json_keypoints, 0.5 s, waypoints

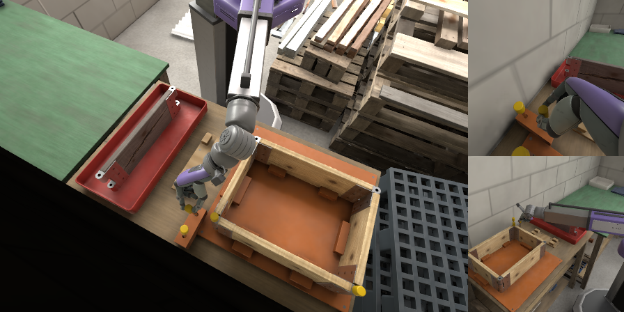R 522 -695 123, 42 -43 -80, -81 -57 -12, 2, tips 15 33 121, 16 65 123, 6 35 84, -8 31 76, -18 32 69. Base. Camera 716 -732 745, -33 33 -88, 65 76 3
{"arm": {"points": [471.8, -643.5, 218.8, 531.1, -689.0, 124.2, 512.8, -701.8, 121.6], "thumb": [15.2, 32.5, 121.3], "index": [15.8, 65.0, 122.6], "middle": [6.3, 35.1, 84.2], "ring": [-8.4, 31.1, 76.1], "little": [-18.0, 31.7, 68.8]}, "base": [0.0, 0.0, 0.000]}

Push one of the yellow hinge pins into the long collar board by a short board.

{"arm": {"points": [469.3, -651.6, 302.4, 525.9, -702.1, 208.9, 509.6, -713.5, 207.3], "thumb": [16.3, 41.7, 119.2], "index": [17.0, 56.3, 120.7], "middle": [6.3, 32.3, 76.7], "ring": [-8.2, 29.3, 69.1], "little": [-16.1, 30.7, 60.9]}, "base": [0.1, 0.0, 0.000]}
